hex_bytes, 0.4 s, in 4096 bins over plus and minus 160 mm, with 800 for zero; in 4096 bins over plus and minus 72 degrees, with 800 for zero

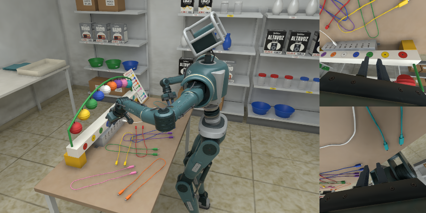R 92 808 1529, 28 82 -50, 88 -1 48, 22. L -281 683 1103, -44 82 36, -63 0 -77, 23. Base. Camera 890, 0 46 89, 100 1 0

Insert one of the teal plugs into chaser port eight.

7D4A7886D7457FC6EECCD800800800800800800CB5800800800
